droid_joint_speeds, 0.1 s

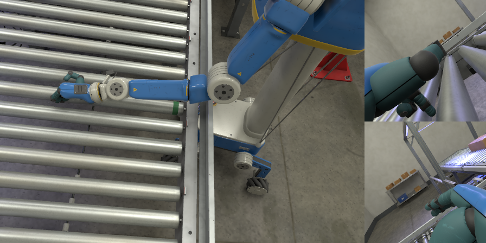R joints 124 51 -125 144 0 -74 -143, 495 20 439, 44 86 -24, 89 -45 2, 96, tips 15 -12 123, 21 106 124, 4 106 125. L joints 13 16 5 64 -34 -11 59, 673 402 1, 56 10 -83, -77 -32 -55, 0, tips 63 -57 51, 17 -51 125, 6 -43 75. Torso joints 660. Camera 295 950 942, -3 -53 -85, -97 -20 16

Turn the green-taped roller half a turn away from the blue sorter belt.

[0.00, 0.01, -0.01, -0.01, -0.01, 0.01, 0.00, 0.00, 0.000, 0.000, 0.000, 0.000, 0.000, 0.000, 0.000, 0.000, 0.000, -0.22, 0.48, -0.41, 0.81, 0.69, -0.64, -0.11, 1.00, 0.000, 0.000, 0.000, 0.000, 0.000, 0.000, 0.000, 0.000, 0.000, 0.000]
